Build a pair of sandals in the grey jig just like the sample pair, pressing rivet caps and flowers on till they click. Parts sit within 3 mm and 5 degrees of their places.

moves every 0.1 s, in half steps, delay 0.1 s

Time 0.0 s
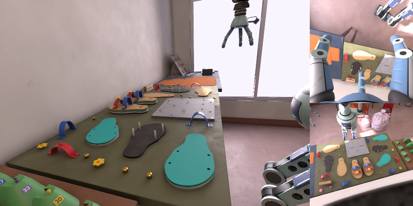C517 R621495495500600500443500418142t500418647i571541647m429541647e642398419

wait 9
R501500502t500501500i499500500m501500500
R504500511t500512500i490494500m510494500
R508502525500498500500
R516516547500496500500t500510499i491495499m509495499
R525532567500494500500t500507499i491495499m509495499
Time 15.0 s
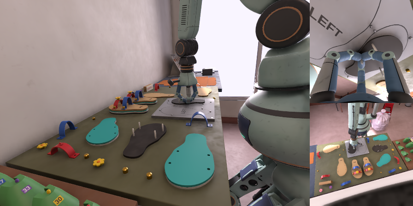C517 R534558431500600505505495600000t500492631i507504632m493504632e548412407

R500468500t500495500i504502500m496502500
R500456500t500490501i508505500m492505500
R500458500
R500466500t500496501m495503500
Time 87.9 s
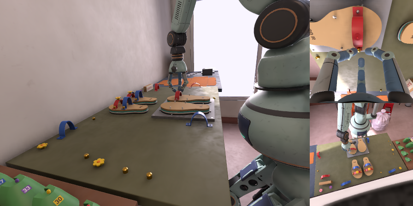C517 R527546455500600500434500575022t500481646i516509646m483509646e552413412

Rt500504500i496498500m504498500
Rt500504500i496498500m504498500
Rt500504500i496498500m504498500
Rt500504500i496498500m504498500
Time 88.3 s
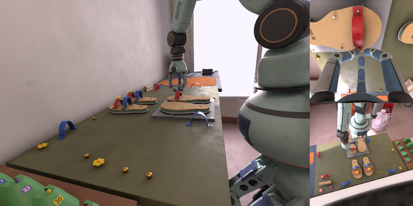C517 R527546455500600500434500575011t500487646i512507646m488507646e552413412

Rt500504500i496498500m504498500
Rt500504500i496498500m504498500
Rt500504500i496498500m504498500
Rt500504500i496497500m504498500
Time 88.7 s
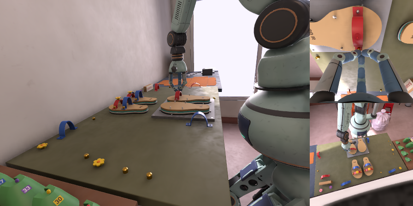C517 R527546455500600500434500575002t500491646i508505647m492505647e552413412

Rt500504500i496497500m504497500
Rt500503499i496497498m504497498
R500504500t500505498i494496497m506496497
R502512499i494496496m506496496
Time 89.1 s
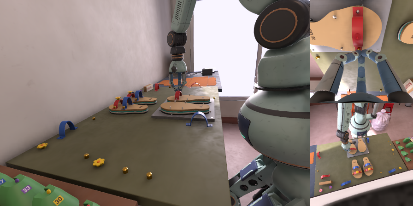C517 R527546455500600500434500575000t500492647i507504648m493504647e552413412

R503516497
R503520497t500505498i492495496m508495496
R501522497t500508496i488492493m512493493
R502520499t500508496i487491492m513491492
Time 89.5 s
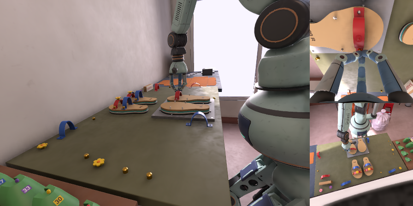C517 R528547454500600500434500575000t500496645i506505648m494505647e552413413

Rt500506497i488491492m512492492
Ri488492492
Rt500505497
R499510503t500502498i491494493m509494493
R496496506t500491500i502500497m498500497
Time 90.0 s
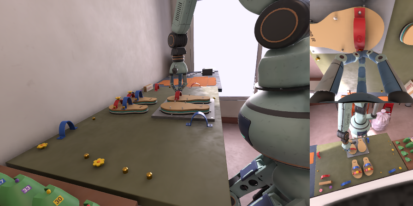C517 R528547454500600500434500575000t500495644i506505647m494505647e552413413

R500490513502496499500t500480502i514508500m486507500
R506492519502490499500t500479501i518511501m482511501
R516496535500478500500i515509502m485509502
R528498558500464500500
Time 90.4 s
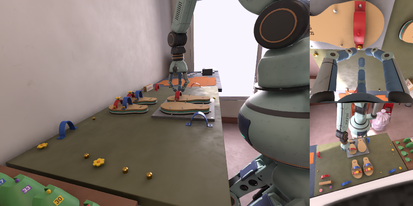C517 R529546459500600500427500569034t500474646i521513647m479513647e553413414

R539498582500452500500t500499501i503501500m497501500
R547500594500442500500
R549500601500436500500
R549500601502436499500i500499500
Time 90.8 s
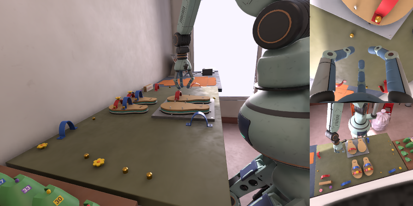C517 R537546476500600499408500539039t500473647i523514647m476514647e556417422

R550500603502434499500t500501500m501499500
R549500601502434499500
R549502601502436499500
R549504601502436499500
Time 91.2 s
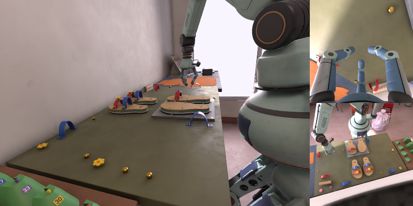C517 R549546501500600500401500484037t500474647i523514647m477513647e563427437

R549504601502436499500
R549504601502436499500
R547506594502440499500
R541508583502446499500
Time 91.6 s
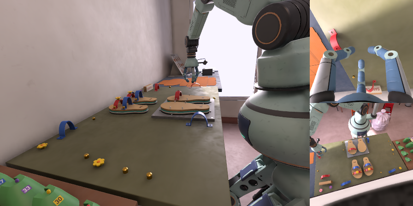C517 R560547524500600499420500440037t500474647i523514647m477513647e570441449

R532510567502456499500
R519512544503472501500
R510508522503486501500
R503504509502494499500
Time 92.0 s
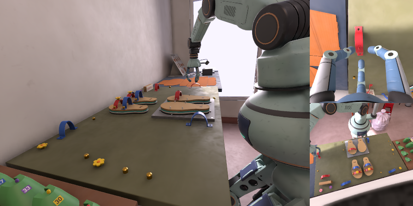C517 R565549534500600500436500423037t500474647i523514647m477513647e573451455

R501500502
hold
hold
R498506501500498500500
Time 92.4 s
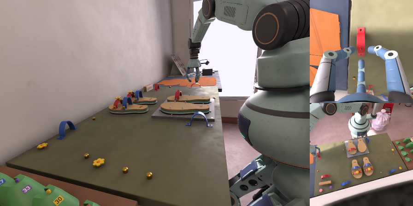C517 R565549534500600500437500423037t500474647i523514647m477513647e573452455

R496512501
R496516501
R498518501
R500516500
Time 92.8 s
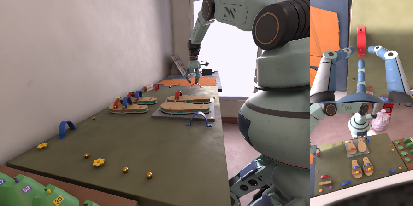C517 R565552535500600500437500422037t500474647i523514647m477513647e573454456

R500510500
hold
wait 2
Rt500505500i495497500m504497500
hold
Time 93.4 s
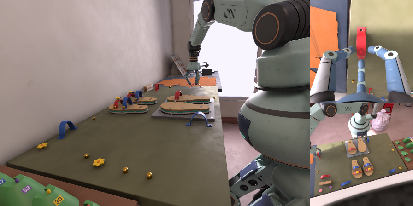C517 R565553535500600500437500422037t500474647i523514647m477513647e573454456

Rt500505500i495497500m505497500
Rt500502499i497498499m503499499
Rt500503499i496497498m504498498
Rt500503499i496497498
